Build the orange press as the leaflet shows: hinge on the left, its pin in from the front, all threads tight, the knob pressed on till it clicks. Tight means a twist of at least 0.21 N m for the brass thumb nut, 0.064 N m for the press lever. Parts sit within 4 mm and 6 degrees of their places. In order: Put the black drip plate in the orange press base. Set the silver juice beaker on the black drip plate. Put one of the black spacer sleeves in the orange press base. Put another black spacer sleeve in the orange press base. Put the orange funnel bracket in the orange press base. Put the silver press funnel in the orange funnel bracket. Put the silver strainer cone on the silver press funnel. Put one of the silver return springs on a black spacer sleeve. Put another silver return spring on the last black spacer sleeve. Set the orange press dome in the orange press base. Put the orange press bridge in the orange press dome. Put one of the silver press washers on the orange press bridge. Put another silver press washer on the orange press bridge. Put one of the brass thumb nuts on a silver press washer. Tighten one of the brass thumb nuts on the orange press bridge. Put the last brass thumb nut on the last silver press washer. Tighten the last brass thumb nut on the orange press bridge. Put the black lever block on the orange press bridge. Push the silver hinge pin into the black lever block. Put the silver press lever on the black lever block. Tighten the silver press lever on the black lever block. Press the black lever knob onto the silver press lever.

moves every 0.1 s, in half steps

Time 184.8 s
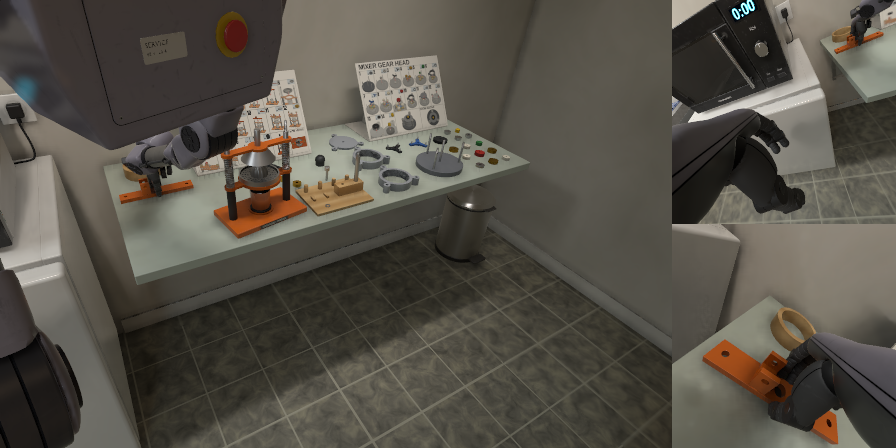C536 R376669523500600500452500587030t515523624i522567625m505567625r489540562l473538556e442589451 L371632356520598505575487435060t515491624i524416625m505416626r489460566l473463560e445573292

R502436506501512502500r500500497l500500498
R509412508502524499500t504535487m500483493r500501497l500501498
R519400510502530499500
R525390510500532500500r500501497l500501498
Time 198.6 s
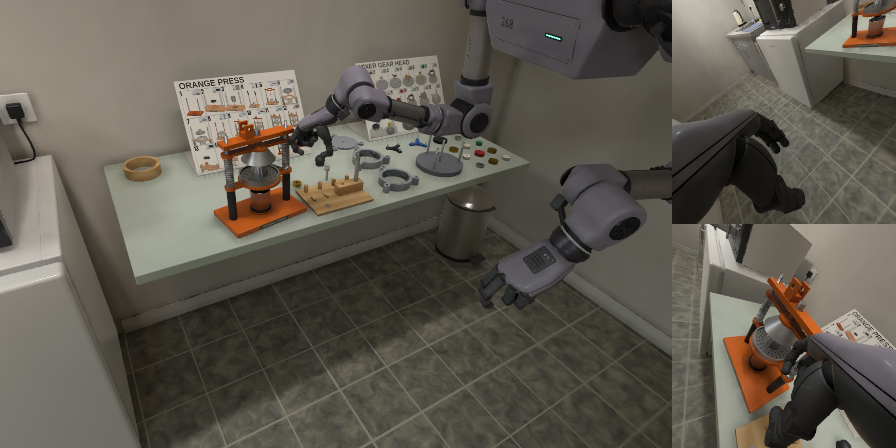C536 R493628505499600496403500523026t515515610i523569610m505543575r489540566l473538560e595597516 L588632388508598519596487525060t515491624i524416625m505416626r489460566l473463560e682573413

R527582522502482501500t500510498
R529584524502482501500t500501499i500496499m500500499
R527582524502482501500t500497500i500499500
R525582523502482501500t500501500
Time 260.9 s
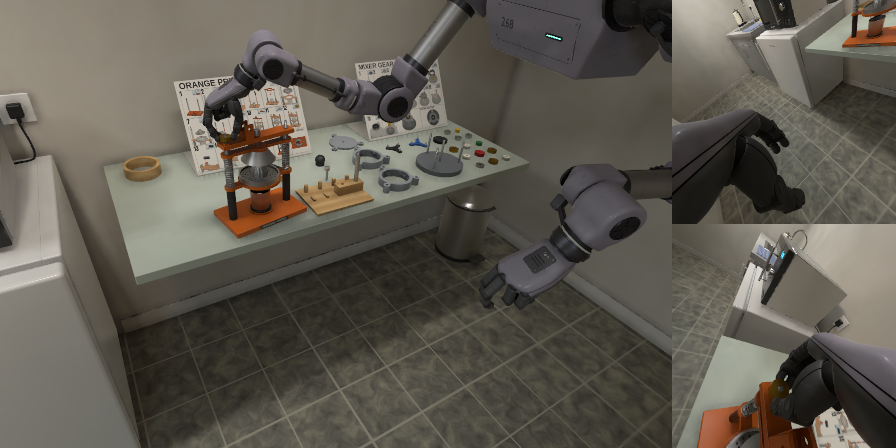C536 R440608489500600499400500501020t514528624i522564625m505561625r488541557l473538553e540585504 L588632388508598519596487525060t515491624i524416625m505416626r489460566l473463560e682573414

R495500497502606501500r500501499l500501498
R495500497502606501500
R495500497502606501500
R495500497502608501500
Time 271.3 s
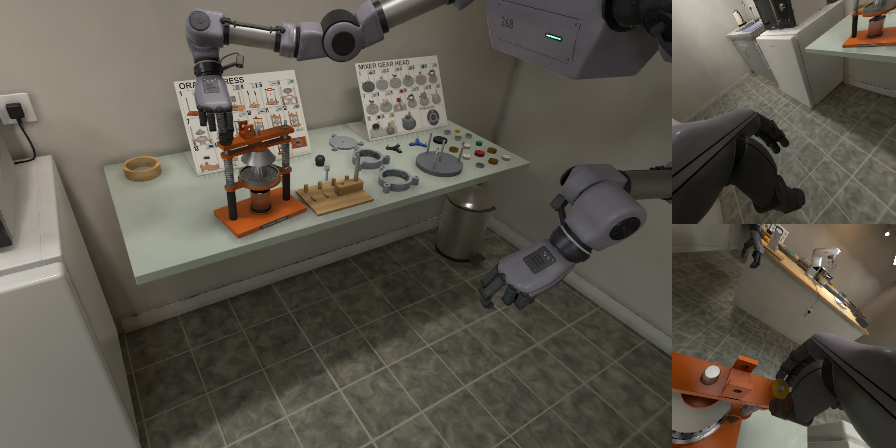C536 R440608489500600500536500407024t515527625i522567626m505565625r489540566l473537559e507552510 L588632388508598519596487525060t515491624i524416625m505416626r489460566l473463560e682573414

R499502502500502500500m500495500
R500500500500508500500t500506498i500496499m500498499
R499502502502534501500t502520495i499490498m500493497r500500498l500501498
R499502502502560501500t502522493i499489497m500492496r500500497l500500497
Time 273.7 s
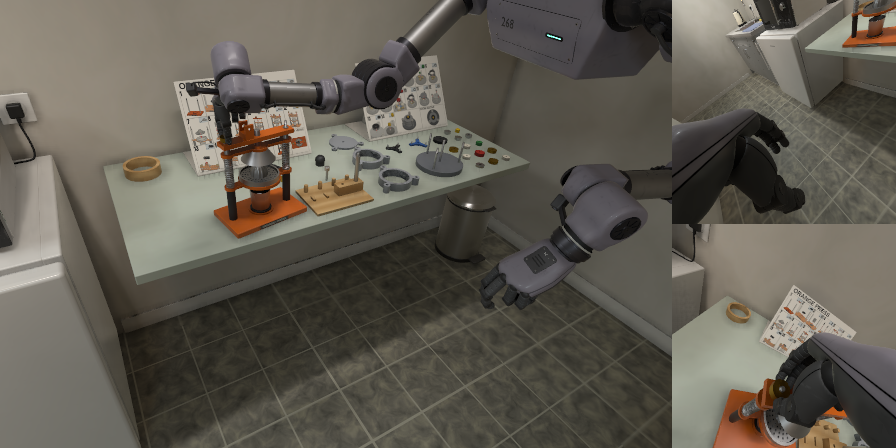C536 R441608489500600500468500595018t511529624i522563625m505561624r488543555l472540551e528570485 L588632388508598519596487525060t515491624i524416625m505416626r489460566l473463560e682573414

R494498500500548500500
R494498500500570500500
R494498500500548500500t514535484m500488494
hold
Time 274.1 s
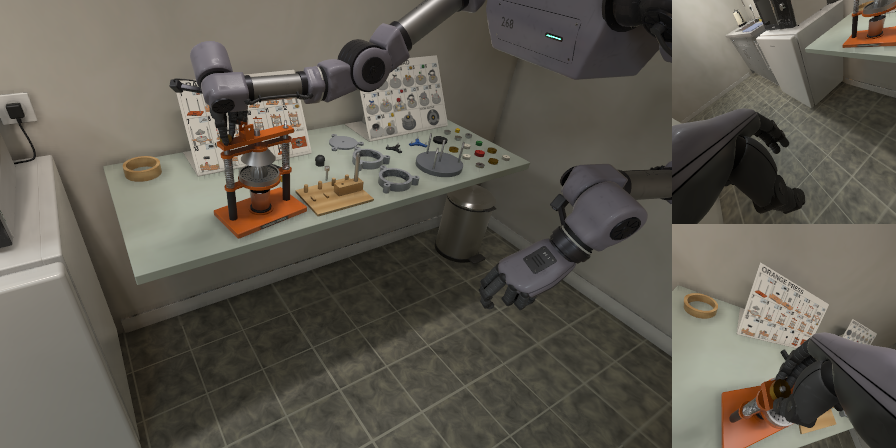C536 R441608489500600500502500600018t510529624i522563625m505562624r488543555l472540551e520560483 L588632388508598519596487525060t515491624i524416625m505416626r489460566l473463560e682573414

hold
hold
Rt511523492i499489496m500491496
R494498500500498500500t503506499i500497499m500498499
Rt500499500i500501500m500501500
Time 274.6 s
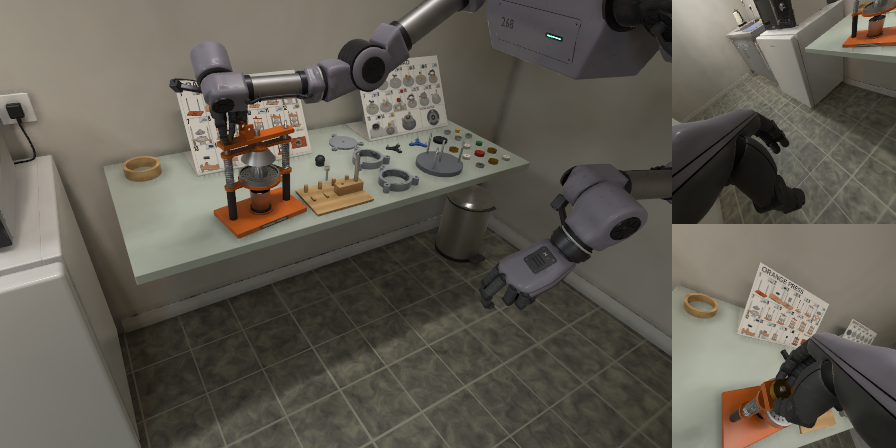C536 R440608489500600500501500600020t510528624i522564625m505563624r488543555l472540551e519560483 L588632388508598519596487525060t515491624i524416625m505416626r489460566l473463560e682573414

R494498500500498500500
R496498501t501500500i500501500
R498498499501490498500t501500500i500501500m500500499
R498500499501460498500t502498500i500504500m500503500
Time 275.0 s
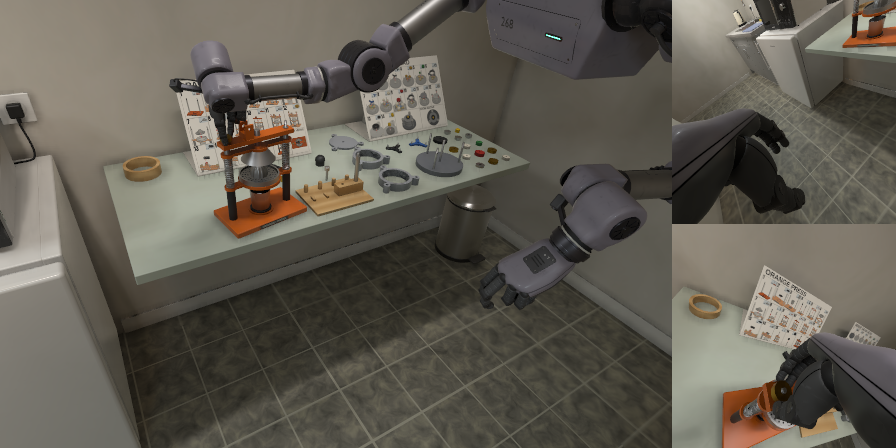C536 R440608489500600500495500600024t510526624i522565625m505565624r488543555l472540551e520561483 L588632388508598519596488525060t515491624i524416625m505416626r489460566l473463560e682573414

R498500499500428500500t504495500i501506500m500506500r500498504l500499503
R502500501502412501500t505495500m500507500r500497506l501498505
R502500499502408501500t504498500m500504500r500498507l501498506
R501500498500408500500r500499506l500499505
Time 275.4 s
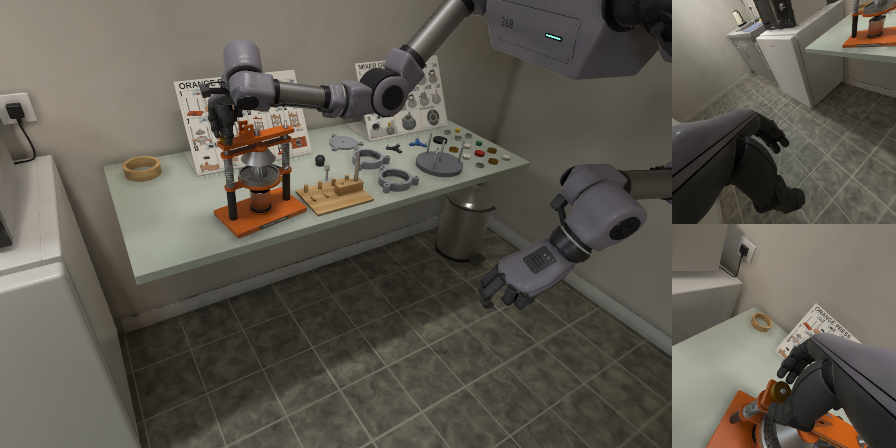C536 R440608489500600500436500576035t515521624i523571625m505571625r489541562l473538556e532575488 L588632388508598519596487525060t515491624i524416625m505416626r489460566l473463560e682573413

R500500500500410500500t500502500r500499504l500500504
R500500500500408500500m500499501r500499503
R500502500500408500500
R500502500500410500500
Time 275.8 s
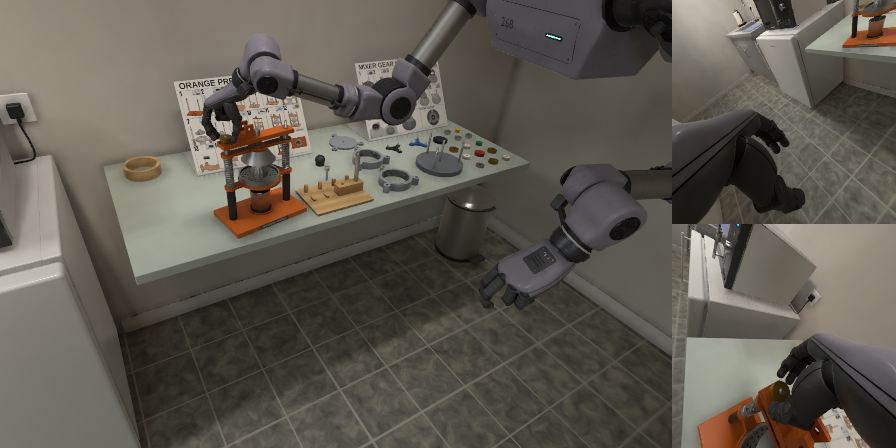C536 R440608489500600501402500519033t515523624i523571625m505571625r489540566l473538559e540584497 L588632388508598519596487525060t515491624i524416625m505416626r489460566l473463560e682573413

R500500500498414499500
R502500501498434499500
R501500502498458499500
R502502501498478499500
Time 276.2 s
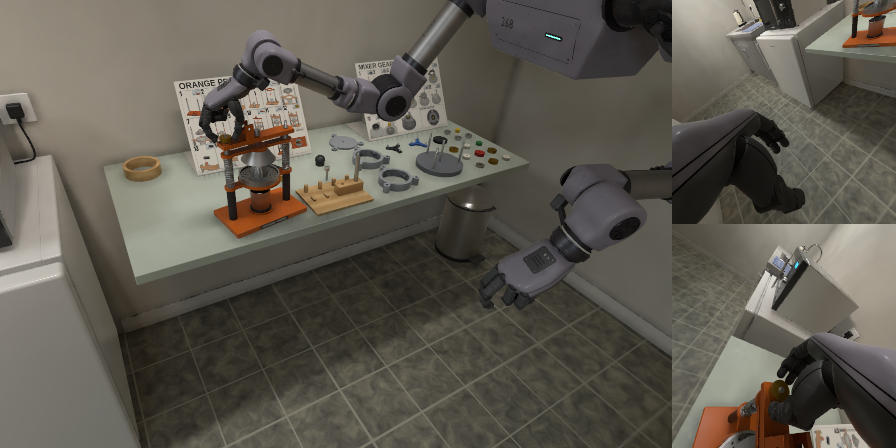C536 R440608489500600501403500476033t514523624i523571625m505570626r489540566l473538559e539585508 L588632388508598519596488525060t515491624i524416625m505416626r489460566l473463560e683573413

hold
hold
Rm500498500
R500500500500502500500t501504501i500497501m500494500
R500500500500504500500
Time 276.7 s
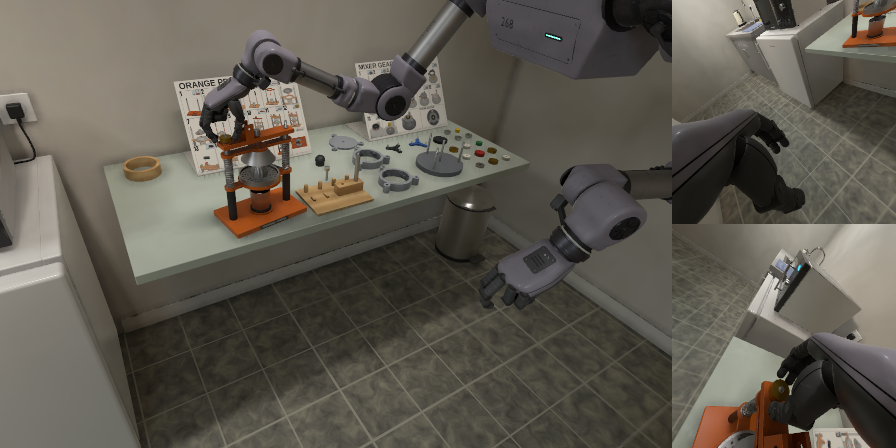C536 R440608489499600500403500475031t515524624i523570625m505568626r489540566l473538559e539585509 L588632388508598519596488525060t515491624i524416625m505416626r489460566l473463560e682573414

Rt500505500i500496500m500494500
R500500500500502500500t500501500i499494500m500494500
R498500499500504500500i499494500m500494500
Rm500494500
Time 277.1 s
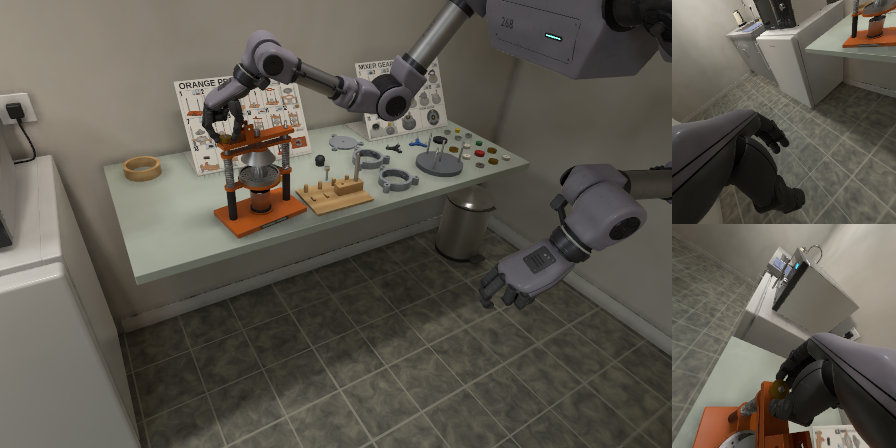C536 R440608489499600500403500478023t515525625i522565626m505562626r489540566l473538559e539585508 L588632388508598519596488525060t515491624i524416625m505416626r489460566l473463560e682573414

R500500500500508500500t501508498i500497499m500497498
R502502501500538500500t502523493i499492497m500492495r500501498l500500498
R500502500501568498500t504535487i499486494m500486492r500500497
R499500498500582500500t505537485i499483494m500484492l500500497
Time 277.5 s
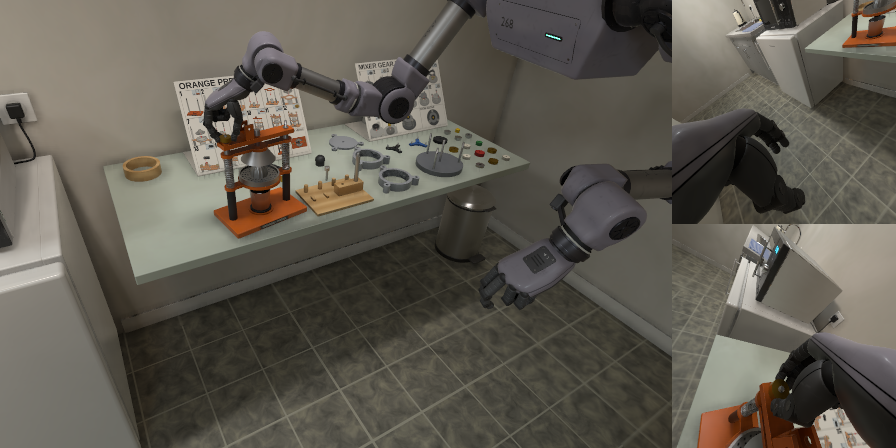C536 R440608489500600500400500504019t512528624i522563625m505560625r489540564l473538558e540585502 L588632388508598519596487525060t515491624i524416625m505416626r489460566l473463560e682573414

R498500499500584500500m500483492r500500497
R500500500500588500500t512536485r500500497l500500498
R500498500502582501500l500500498
R500498500502552501500t517536485m500482491r500500497l500500498
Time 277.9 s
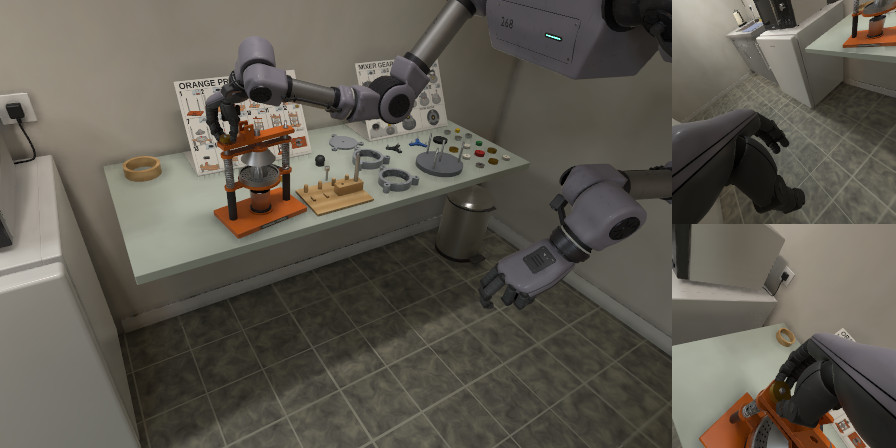C536 R440608489500600500420500561017t505529623i522561625m505560625r489540561l473538555e537580492 L588632388508598519596488525060t515491624i524416625m505416626r489460566l473463560e682573414

R501498498502520501500
Rt517534485i499483493m500489494r500501497l500501498
hold
Rt512526491i499487495m500492496
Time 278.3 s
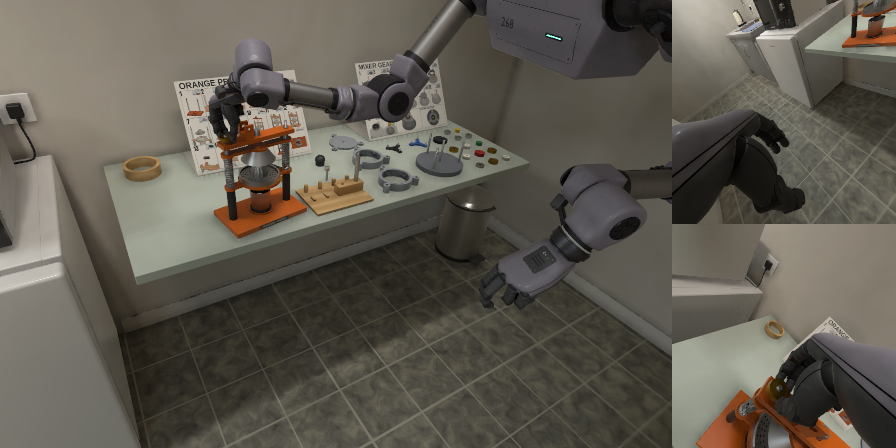C536 R441608490500600501426499567014t509530623i522562625m505556623r488541557l473539553e536580490 L588632389508598519596487525060t515491624i524416625m505416626r489460566l473463560e682573414

R492498492498502501500t504509498i500495499m500497499r500500501l500499500
Rt500499500i500500501m500501500r500499501l500499501
Ri500501500
Rt501500500
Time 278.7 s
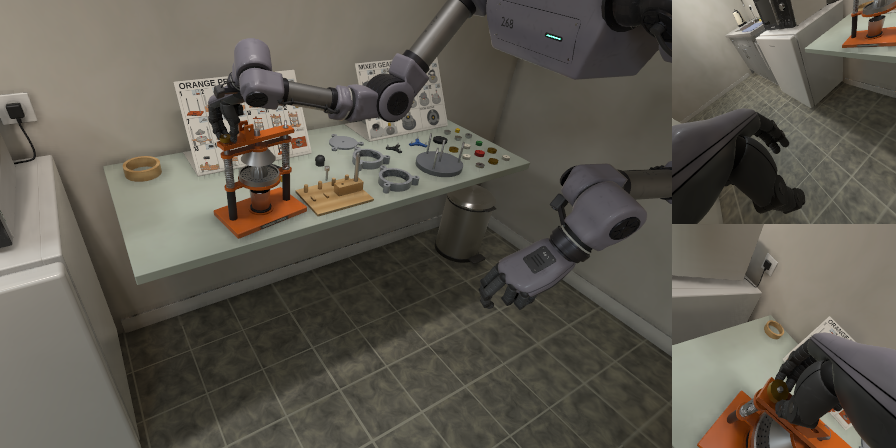C536 R441608490500600501427499568017t506528623i522563626m505557624r489540558l473538553e536579490 L588632389508598519596487525060t515491624i524416625m505416626r489460566l473463560e682573414

Rt502500500i500501500m500500499
Rt503498500i500503500m500502500
R497498495t506495500i501506500m500509500r500500503l500500502
Rt508493500i501508499m500514500r500500505l500500504
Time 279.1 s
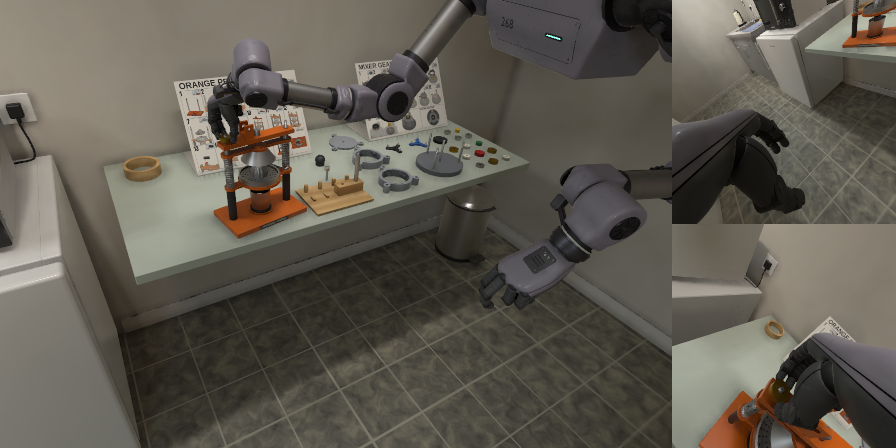C536 R440608489500600500427500568025t508525623i522566625m505562624r489540559l473538554e536579490 L588632388508598519596487525060t515491624i524416625m505416626r489460566l473463560e682573414

R499498498500500500500t508494501i501506500m500515501r500500505l500500504
Rt504498501i500503500m500508501r500500505l500500503
R500500500500486500500t501502501i500499501m500499501l500500502
R500500500500450500500i500498500
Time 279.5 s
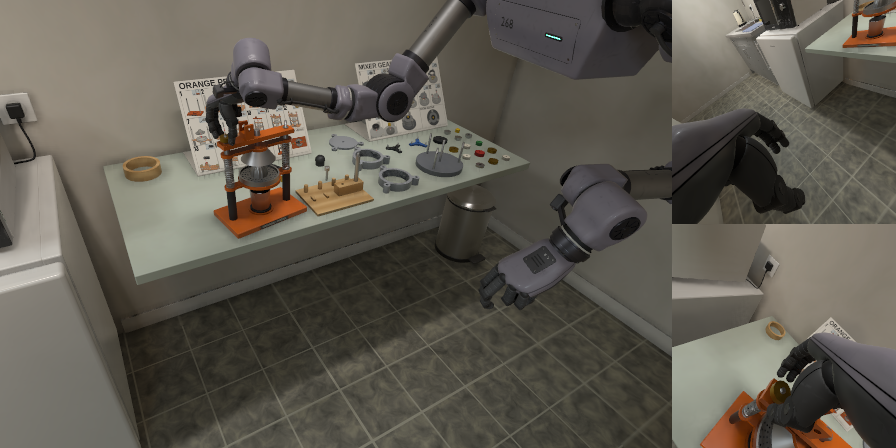C536 R440608489500600500426500567039t515520624i523572625m505575625r489540564l473538558e536579490 L588632388508598519596488525060t515491624i524416625m505416626r489460566l473463560e682573414

R499502502501420498500t500503500
R500500500500408500500
R500498500500408500500
R502500501500406500500
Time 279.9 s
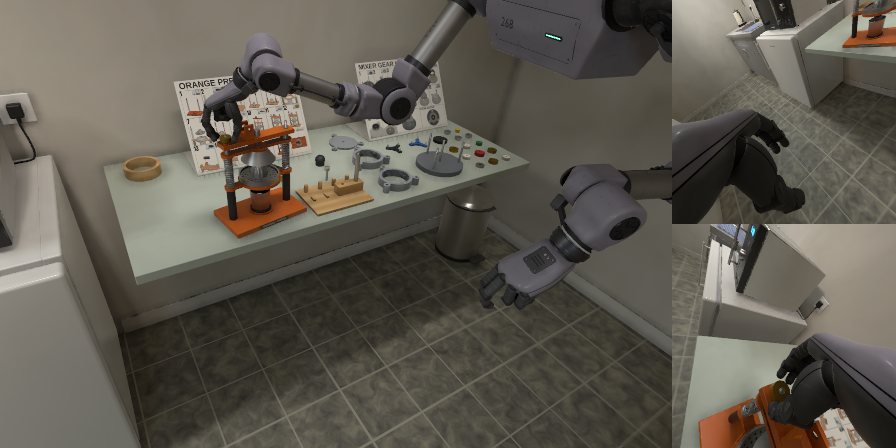C536 R440608489500600501400500508033t515523625i523570625m505571625r489540566l473538559e540585501 L588632388508598519596487525060t515491624i524416625m505416626r489460566l473463560e683573413

R502500501498416499500
R500498500498438501500
R500498500498462501500
R502500501498484499500
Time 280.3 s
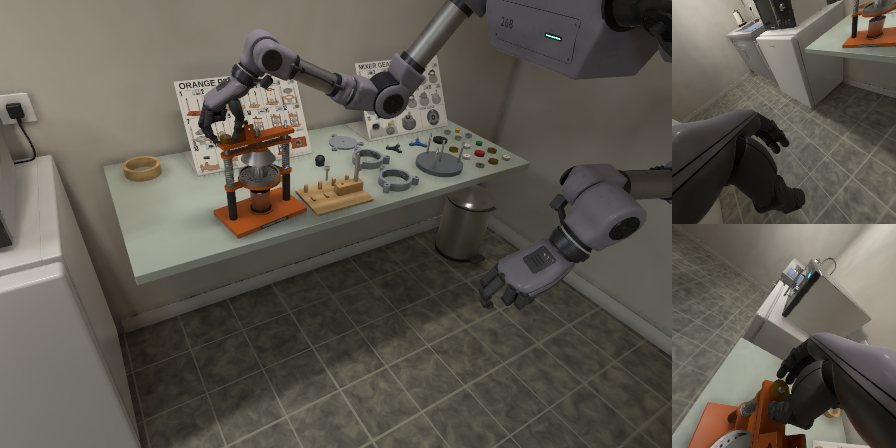C536 R440608489499600501407500462033t515523624i523570625m505571625r489540566l473538559e538585511 L588632388508598519596488525060t515491624i524416625m505416626r489460566l473463560e683573413

hold
hold
Rt500501500i500499500m500499500
R500500500498502499500t500504500i500496500m500495500
Rt500505500i500495500
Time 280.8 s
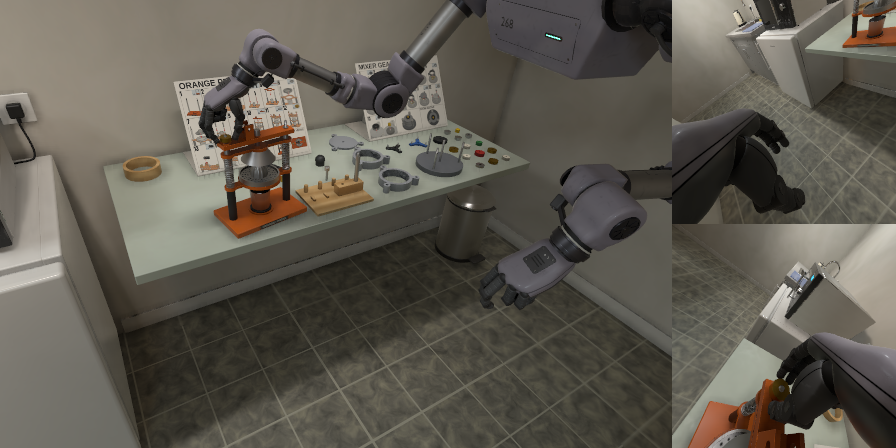C536 R440608489500600500408500461031t515524625i522569625m505570625r489540566l473538559e538584512 L588632388508598519596488525060t515491624i524416625m505416626r489460566l473463560e682573414

R500500500500504500500t500505500i500495500m500495500
Rt500500499i500495500m500495500
R499500498500502500500t500499500i500500499m500495500
R498500499500502500500m500495500
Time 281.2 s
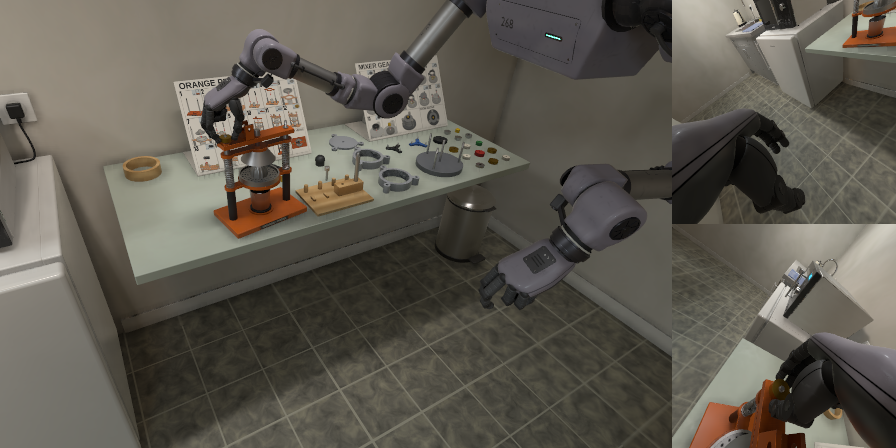C536 R440608489500600500407500463025t515525624i522565626m505564626r489540566l473538559e538585512 L588632388508598519596488525060t515491624i524416625m505416626r489460566l473463560e682573414

R500500500500508500500t501509499i500496499m500498499
R502500501500536500500t502522494i499489498m500493496r500501498l500500498
R500500500500568500500t502523493m500492496r500500497
R500500500500582500500t503524492i499487496m500491495l500500497
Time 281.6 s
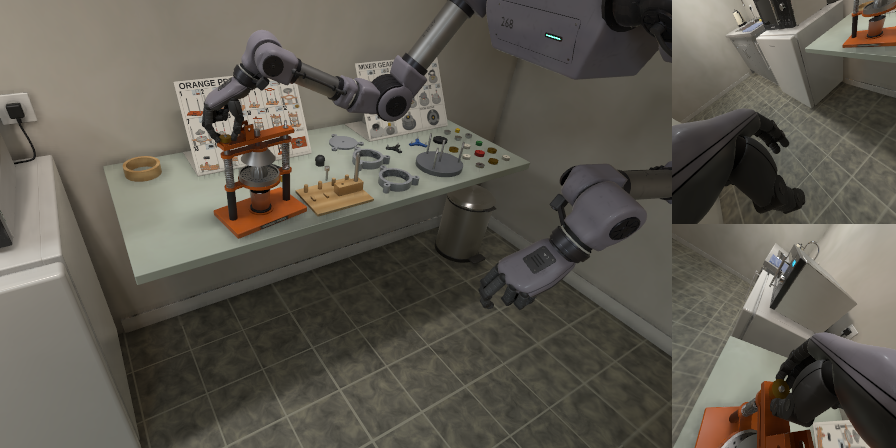C536 R440608489500600500402500480021t514527624i522565625m505562625r489540565l473538558e540585506 L588632388508598519596487525060t515491624i524416625m505416626r489460566l473463560e682573414

R498500499502580501500t505526491i499486495m500490496r500500497
R499498498502550501500t508528489i499484494m500490495r500500497l500500498
Rt510531488i499483494m500489495l500500498
Rt512532487m500487494r500500497l500500498
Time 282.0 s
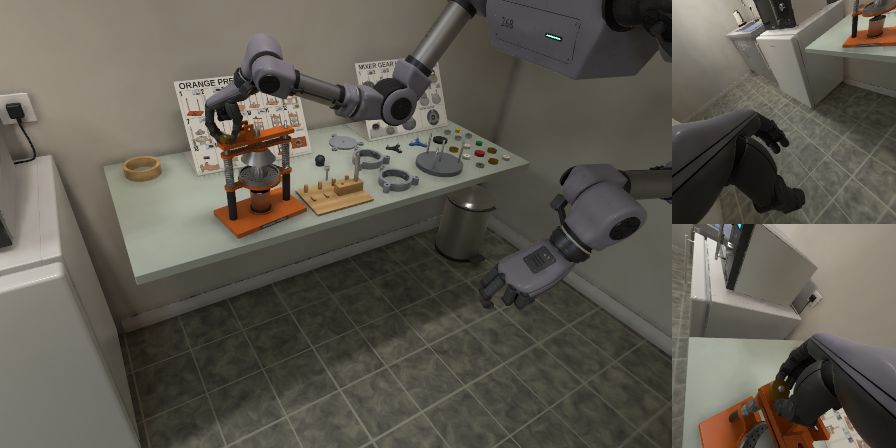C536 R440608489500600500403500525017t509530623i522563625m505561624r489540560l473538555e540584498 L588632388508598519596487525060t515491624i524416625m505416626r489460566l473463560e682573414

Ri499483494l500501498
R499498498500506500500t513532486r500501497l500501498
R499498498500528500500
R498498499500552500500
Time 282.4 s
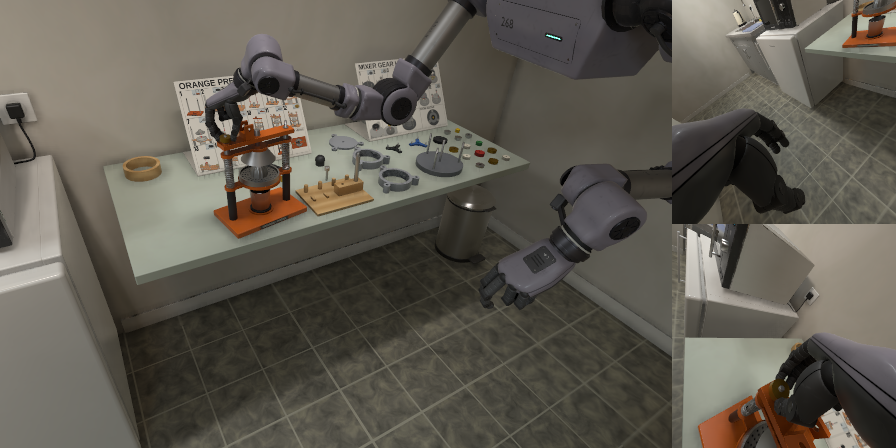C536 R441608489500600500405500532017t509530623i522563625m505561624r488541557l473539553e540584497 L588632389508598519596487525060t515491624i524416625m505416626r489460566l473463560e682573414

R498498499500566500500t515532486i498482493r500501499l500501498
R497498495500564500500m500490495
R494496492499542502500i498480492m500496498r500501499
hold
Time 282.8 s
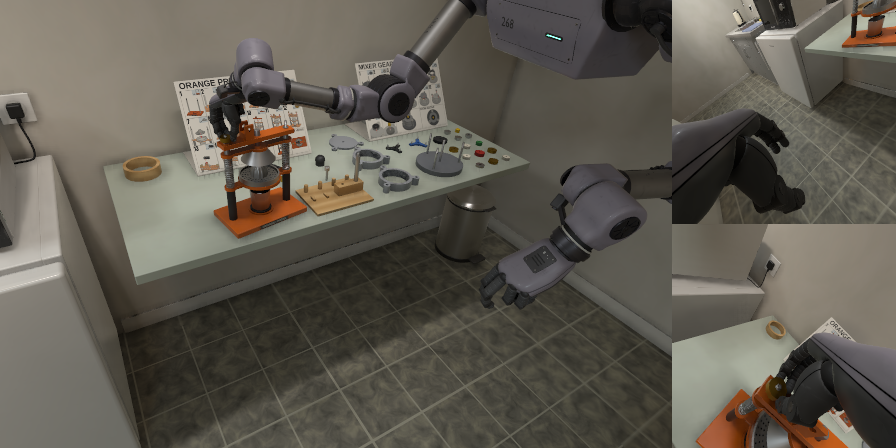C536 R441609490500600501426500567011t509532622i522562625m505555621r488542556l472540551e537580491 L588632389508598519596487525060t515491624i524416625m505416626r489460566l473463560e682573414

Rt516530487m500497499r500501499
hold
Rt512522492i499485494m500498499
Rt505508498i499495498m500499499
R491496489498502501500t500499500i500501500m500500499r500499501
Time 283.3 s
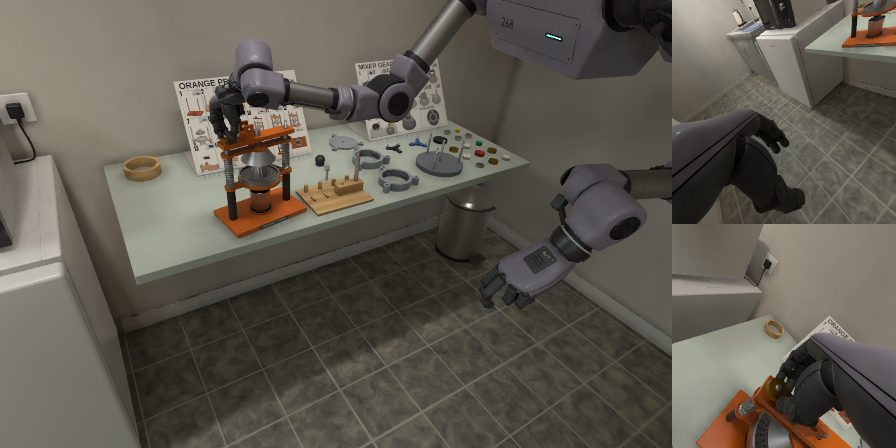C536 R441609490500600501427500568013t507532622i522563625m505556622r488543555l472540551e537580490 L588632389508598520596487525060t515491624i524416625m505416626r489460566l473463560e682573414

Rm500501500
Ri500501500
Rt503500500i500501500m500501500
Rt503499500i500503500m500502500
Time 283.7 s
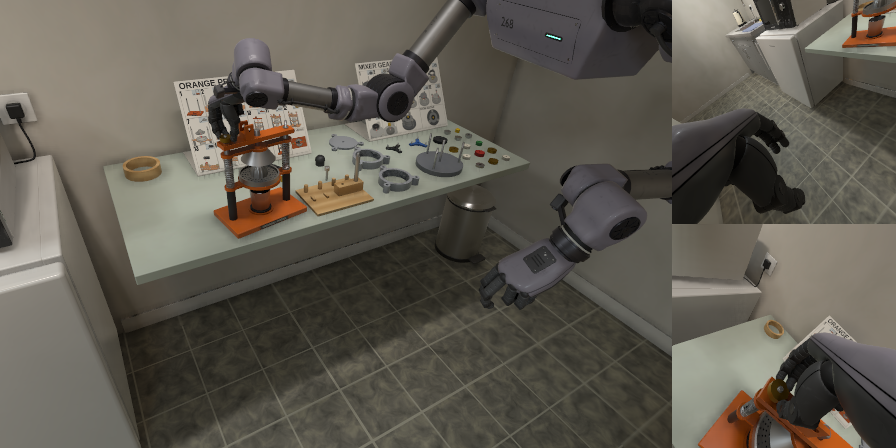C536 R441608490500600500427500569018t506529623i522565625m505559622r488542556l472540551e536579490 L588632389508598519596487525060t515491624i524416625m505416626r489460566l473463560e682573414

R495498495500500500500t506494500i501507500m500509500r500499502l500499502
Rt508491501i501509500m500514502r500499505l500499504
Rt509492501i501506500m500515502r500499505l500499505
Rt506497501i500501500m500507502r500499506l500499505
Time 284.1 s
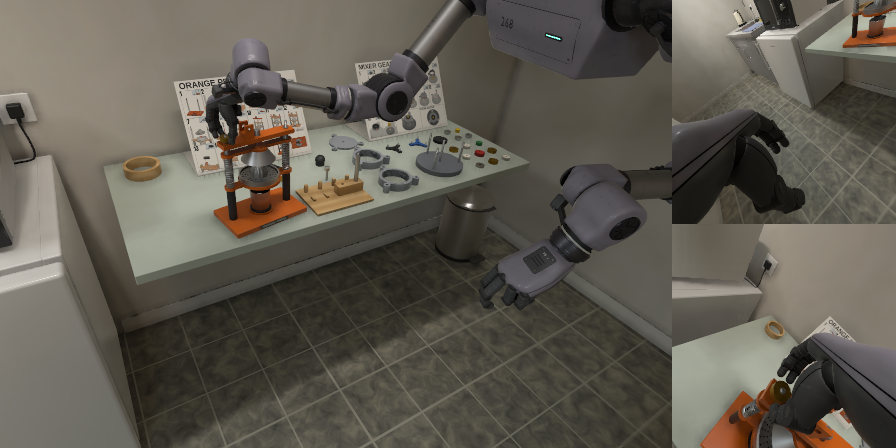C536 R440608489500600500427500568039t514520624i523573625m505573624r489541561l473539555e536579490 L588632388508598519596488525060t515491624i524416625m505416626r489460566l473463560e682573414

R499486502t502498501i500502500m500503501r500499505l500499504
R499462504t500496501i500505501m500504501l500499504
R487452525497492503500t499494500i501507500m500506500r500500502
R470462556494484507500m500505500
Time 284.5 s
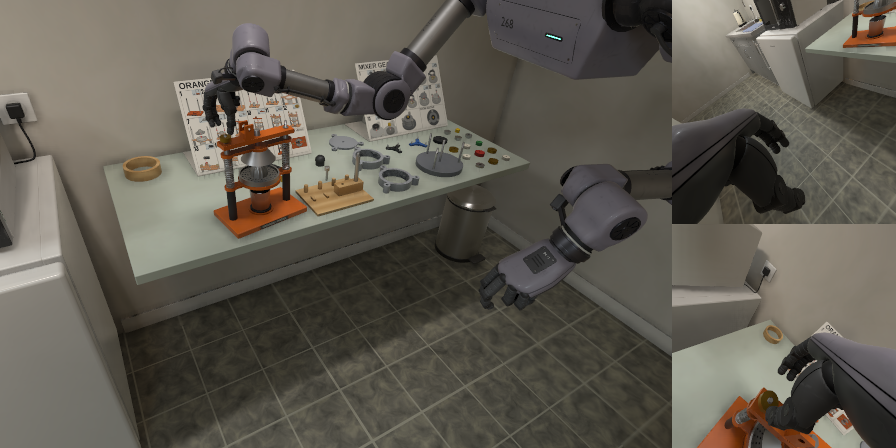C536 R438601493498600499424499566048t515516624i523578625m505578625r489540565l473537559e534578491 L588632388508598519596488525060t515491624i524416625m505416626r489460566l473463560e682573414

R468484587494478507500i500503500
R479508600494476509500t500499500
R501532602495478509500
R523548597498480508500
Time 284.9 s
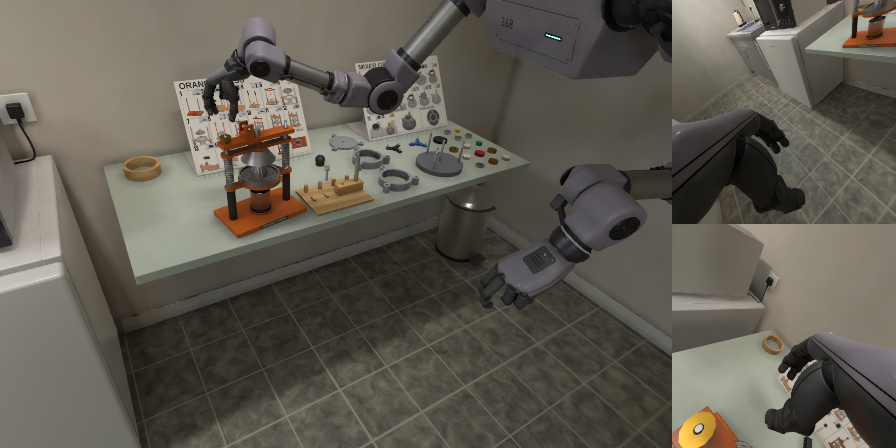C536 R435604513493600495415497552051t515514624i523580625m505580625r489540566l473538560e535582512 L588632388508598520596488525060t515491624i524416625m505416626r489460566l473463560e683573413

R543558584500482506500
R559560572500484506500
R569564560501484504500
R575566551501484502500
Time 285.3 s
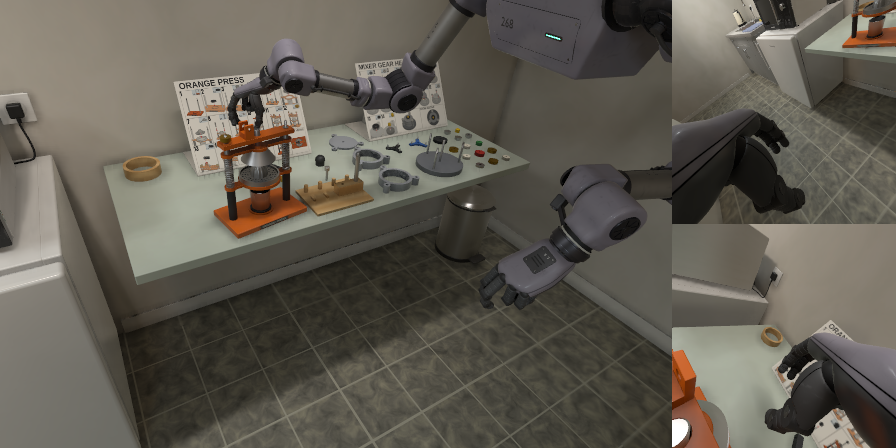C536 R448617528490599495409493541051t515514624i523580626m505580625r489540566l473538560e551589534 L588632388508598520596487525060t515491624i524416625m505416626r489460566l473463560e683573413

R575568543502484501500
R576574541502484499500
R570578542503486497500
R558582545501488496500
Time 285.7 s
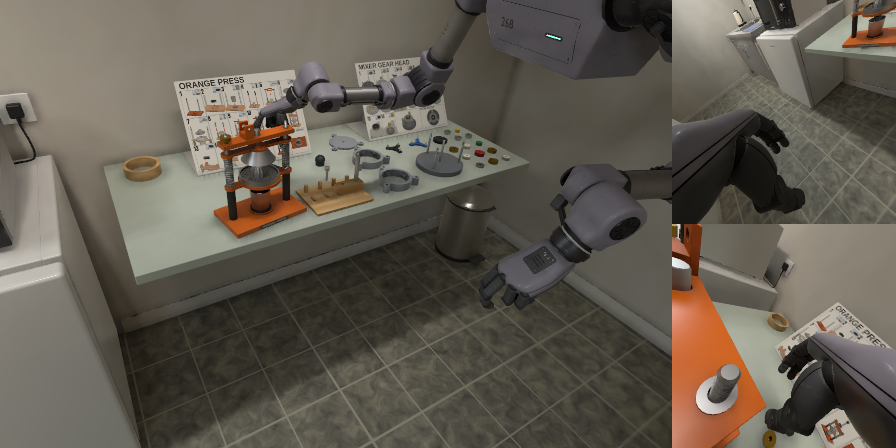C536 R463633537492600496405494530051t515514624i523580626m505580625r489540566l473538560e569589549 L588632388508598520596487525060t515491624i524416625m505416626r489460566l473463560e683573413

R543590547501490496500
R530596550503492495500
R515592545506496493500
R504584538506498493500
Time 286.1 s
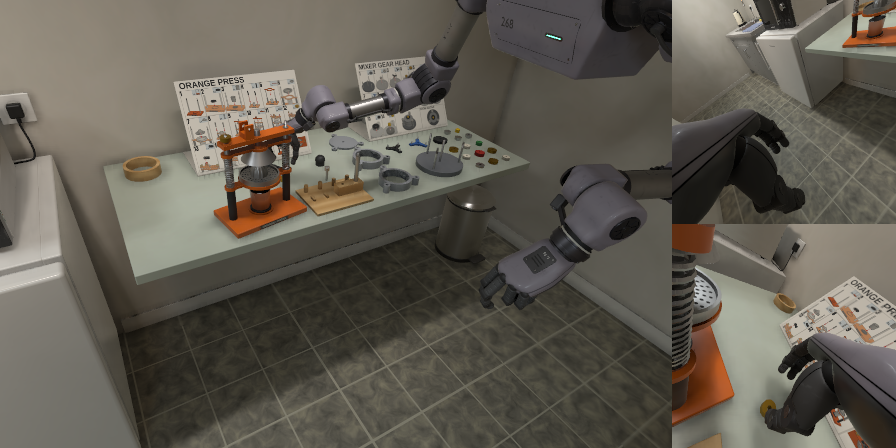C536 R469653547496600498403497526051t515514624i523580626m505580625r489540566l473538560e574588553 L588632388508598519596487525060t515491624i524416625m505416626r489460566l473463560e682573414

R498570529503498495500
R496558522503498495500
R496536514503500497500
R497514503
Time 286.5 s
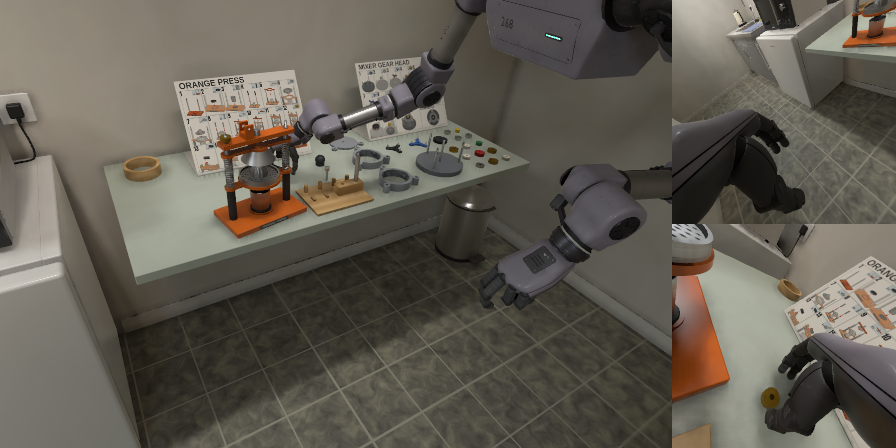C536 R468663551500600500403500525051t515514624i523580626m505580625r489540566l473538560e570589549 L588632388508598519596488525060t515491624i524416625m505416626r489460566l473463560e682573414

hold
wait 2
R500500500
R500504500t500502500i500498500m500498500
R500514500t500505500i500495500m500495500
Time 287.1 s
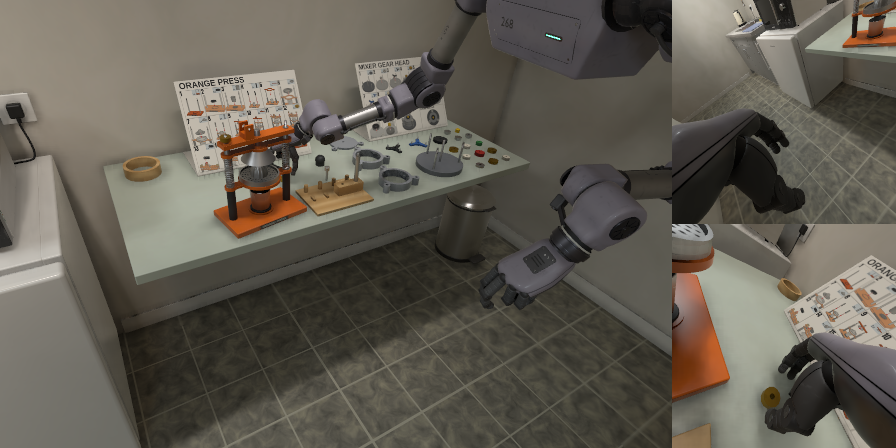C536 R468664551500600500403500525051t515514624i523580626m505579625r489540566l473538560e570590548 L588632388508598519596487525060t515491624i524416625m505416626r489460566l473463560e682573414

R500522500t500505500
R502526501t500505500i500495500m500495500
R502522501t500504500i499495500m500495500
R502518501t500504500i499495500m500495500
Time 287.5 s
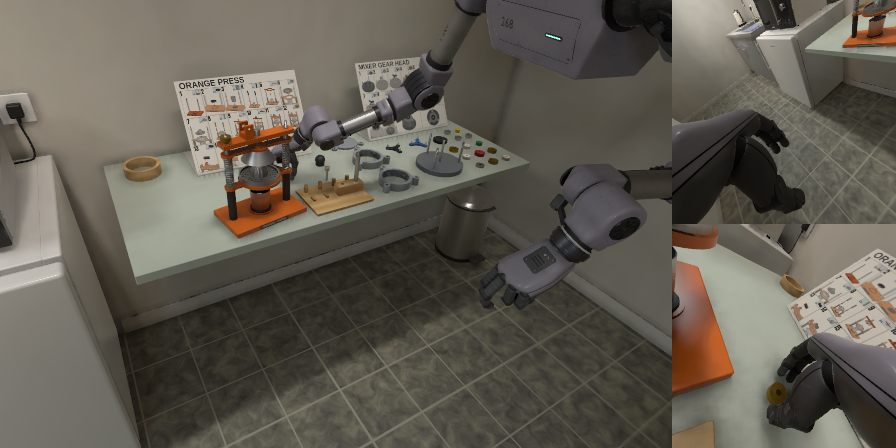C536 R469668551500600500403500525039t515520624i523574626m505573625r489540566l473538560e568590545 L588632388508598519596488525060t515491624i524416625m505416626r489460566l473463560e682573414

R500514500t500503500i499494500m500495500
Rt500504500i499494500m500495500
Rt500504500i499494500m500495500
Rt500504500i499494500m500495500
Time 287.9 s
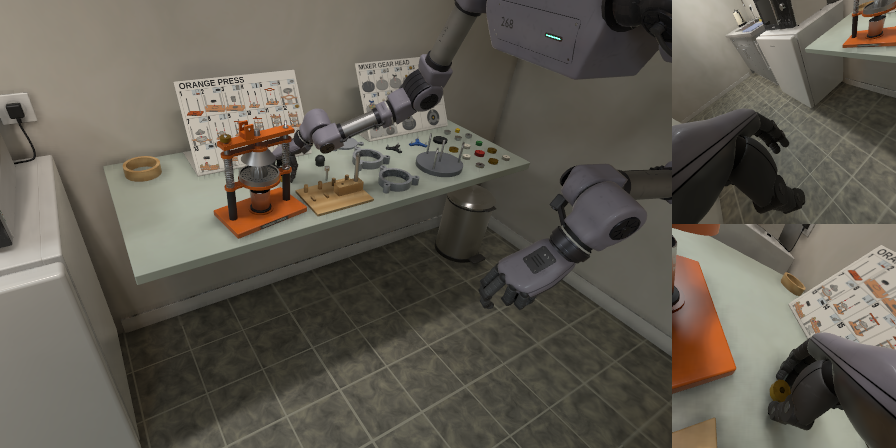C536 R469670551500600500403500525030t515523624i522567626m505568625r489540566l473538560e568591544 L588632388508598519596488525060t515491624i524416625m505416626r489460566l473463560e682573414

Rt500504500i499494500m500495500
Rt500501500i500496500m500495500
Rt500499500i500499499m500495500
Rt501507499i500495499m500498499
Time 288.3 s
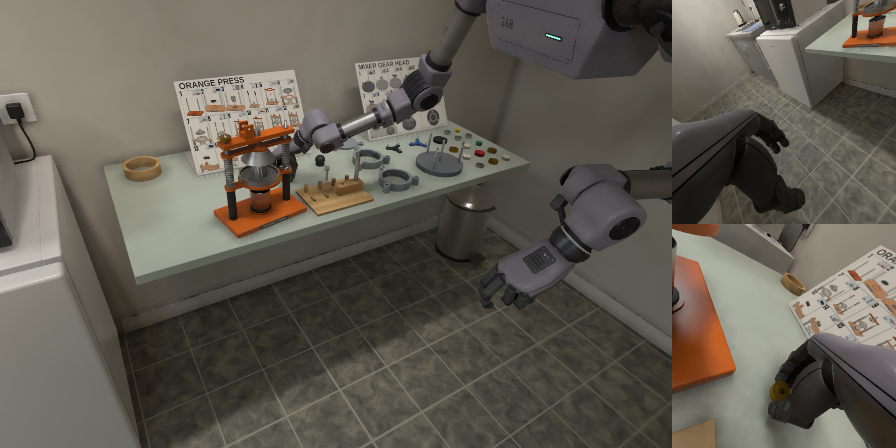C536 R469670551500600500403500525024t515523625i522563626m505562626r489540566l473538560e568591544 L588632388508598519596488525060t515491624i524416625m505416626r489460566l473463560e682573414

Rt501516497i499492498m500496498r500500498l500500498
Rt502520495i499491498m500495497r500500497
Rt501516496m500495498l500500497
Rt502517496i499490497m500493497r500500497
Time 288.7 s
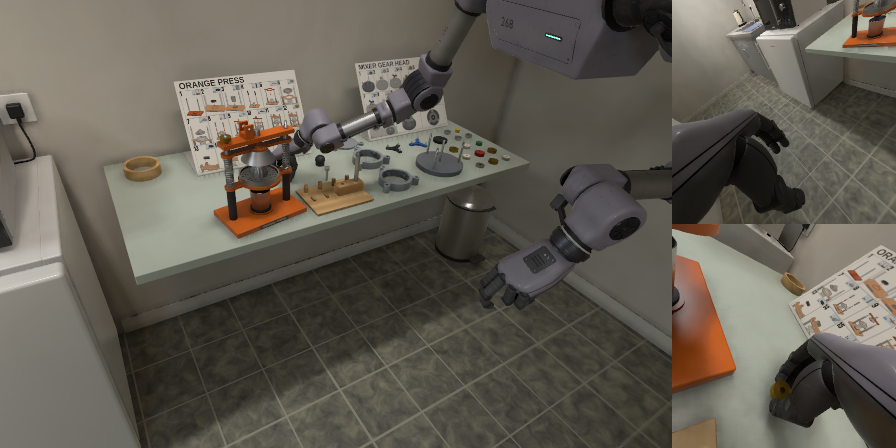C536 R469670551500600500403500525021t515527624i522562626m505563625r489540563l473538557e568591544 L588632388508598519596488525060t515491624i524416625m505416626r489460566l473463560e682573414

R500496500m500492497r500500497l500500498
R500482500l500500498
R499462498500496500500t502517495r500500497l500500498
R498440493501490498500t502518495i499489497l500500498
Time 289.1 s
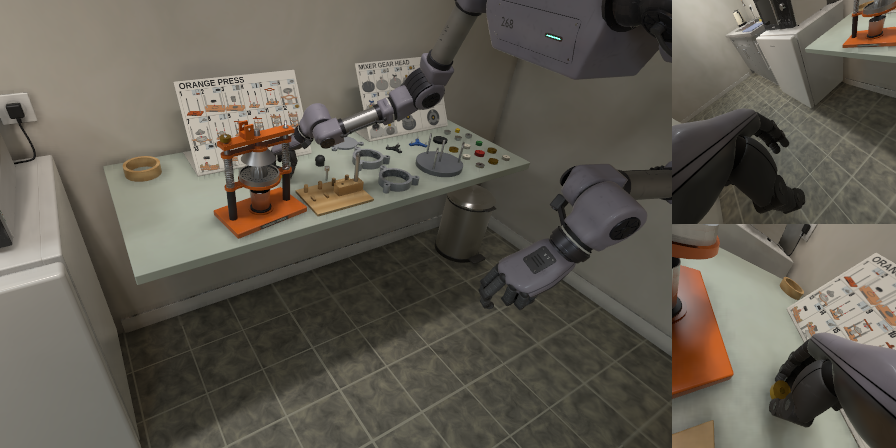C536 R469665551500600500403500523021t515526625i522562626m505562625r489540559l473538555e569590547 L588632388508598519596487525060t515491624i524416625m505416626r489460566l473463560e682573414

R498422485501482498500m500492497r500501497l500501498
R499412475500478500500t502520494i499488496m500491496l500501498
R500404469500476500500t503522494m500490496l500501498
R499404466498478499500r500501499l500501498
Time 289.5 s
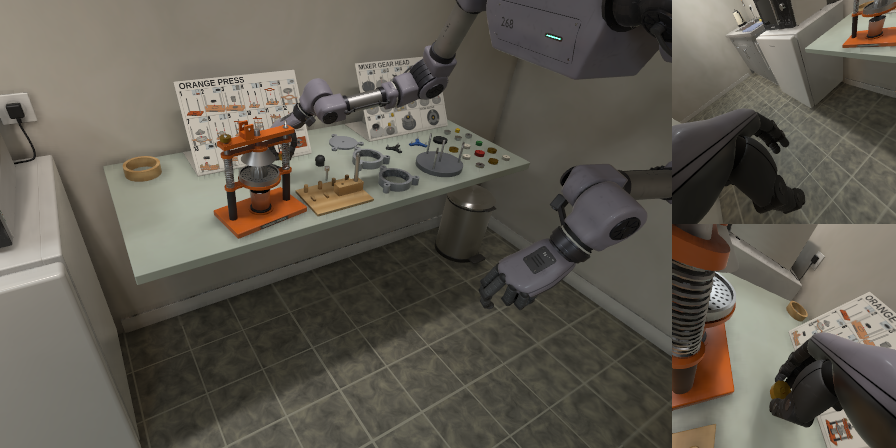C536 R468648546499600501400499509020t514527625i522561626m505562625r488541557l473539553e573586556 L588632388508598519596487525060t515491624i524416625m505416626r489460566l473463560e683573413

R497404466499478498500t503522493
R497404464501476498500r500501499l500501499
R497402464501476498500
R500402463500476500500
